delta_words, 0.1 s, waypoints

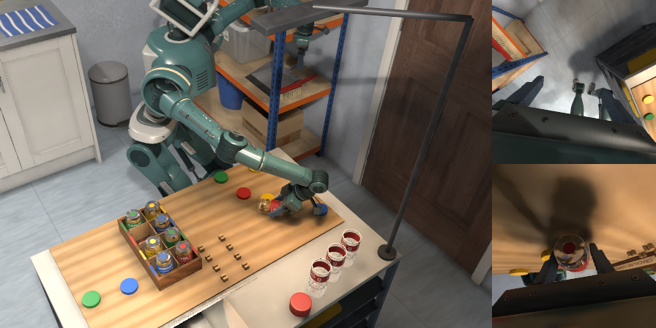R 143 1258 1184, -62 77 15, -24 0 -97, 57. L 264 1039 1811, 0 100 0, -19 0 -98, 110. Base. Camera 1292, 2 67 75, 100 -4 0

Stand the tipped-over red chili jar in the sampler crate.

R right 1 tipaway 0 close 10 B500500500
